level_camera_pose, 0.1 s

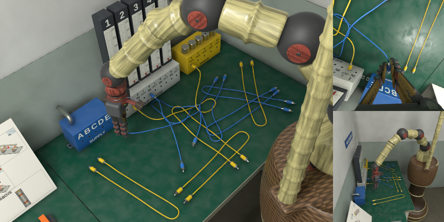R -225 1073 892, -4 100 2, -33 0 -94, 12. Base. Camera 1186, -5 74 67, 100 6 0
R444768473496600502467500406012 B500500500

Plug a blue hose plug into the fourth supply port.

R436771477496600503444500417000
